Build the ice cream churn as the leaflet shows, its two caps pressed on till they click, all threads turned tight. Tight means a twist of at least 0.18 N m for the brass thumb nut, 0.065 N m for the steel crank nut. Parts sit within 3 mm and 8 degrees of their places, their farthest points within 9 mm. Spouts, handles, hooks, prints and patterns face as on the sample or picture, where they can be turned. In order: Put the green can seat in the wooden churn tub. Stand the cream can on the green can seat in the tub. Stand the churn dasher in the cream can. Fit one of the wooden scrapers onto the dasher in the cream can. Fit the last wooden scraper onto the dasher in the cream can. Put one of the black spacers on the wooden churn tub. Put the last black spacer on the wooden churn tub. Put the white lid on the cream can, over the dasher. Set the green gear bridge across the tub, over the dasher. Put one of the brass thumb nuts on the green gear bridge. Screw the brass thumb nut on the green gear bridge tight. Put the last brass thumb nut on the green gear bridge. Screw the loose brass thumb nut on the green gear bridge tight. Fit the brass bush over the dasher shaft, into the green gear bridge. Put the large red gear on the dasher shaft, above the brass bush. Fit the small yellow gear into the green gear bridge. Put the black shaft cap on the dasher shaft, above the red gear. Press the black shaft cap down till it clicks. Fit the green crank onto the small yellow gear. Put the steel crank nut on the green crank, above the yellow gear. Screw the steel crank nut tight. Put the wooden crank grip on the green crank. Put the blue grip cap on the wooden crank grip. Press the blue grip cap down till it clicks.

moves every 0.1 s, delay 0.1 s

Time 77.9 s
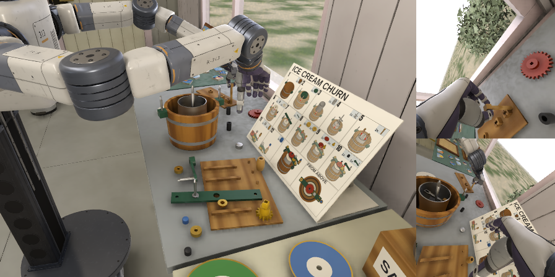C532 R525581430500600500538500592096t515488623i521606624m504606625r487607622l472604602e455540357 L526615548485592537413506451003t515467624i516443626m507456572r490460564l479461557e438540543

R490467503500510500500 L499472498500497501500t501490498i501509498m500500497r500500497l501500498
R481456505500514500500e491475488 L496461493500493504500m500500497r500500497l500499498
R472452507500516500500e488470486 L490455483499488508500
R467454508500517500500 L482454469499484511500m500500497r500499498l500499498
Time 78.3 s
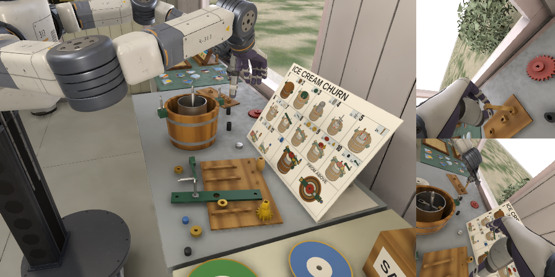C532 R520567432500600500553500585096t515488623i521606624m504606625r487607622l472604602e452532353 L524602546478591535417502444002t515466625i516443627m507456569r490460560l479460555e438534541

R467465509500516500500 L474458456498482513500
R472478508500513500500 L469464447497481514500
R481490505500508501500 L466470444496480514500
R491497503500504501500 L466473443495480514500e506489465
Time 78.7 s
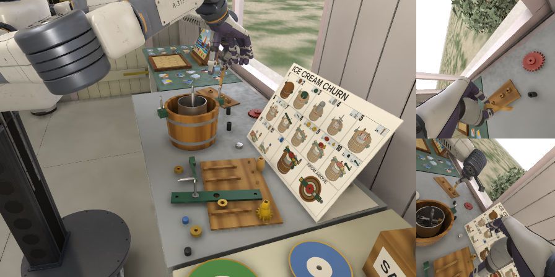C532 R509557435501600500567500575096t515488623i521606624m504606625r487607622l472604602e448526350 L512588528457587524434487426002t515466625i516443627m507456566r490459559l479459553e441528531

L465474444495480513500r499499499
L465474444494480513500
L463476443493479513500e502488469
L463480443492480513500e498477466
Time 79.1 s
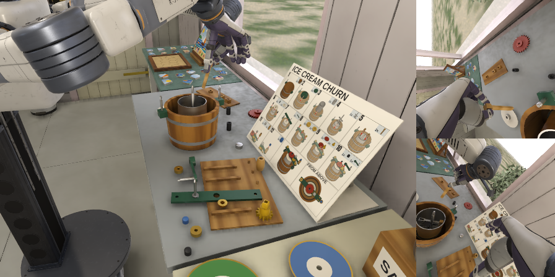C532 R508557435500600500568500574096t515488623i521606624m504606625r487607622l472604602e448525350 L498578506440580504458472414002t515466625i516443627m507456566r490459559l479459553e442524519

L466492450493481511500e498478470
L473511460493483509500e501495482
L483528475495487507500e503514495
L493534489e505523502
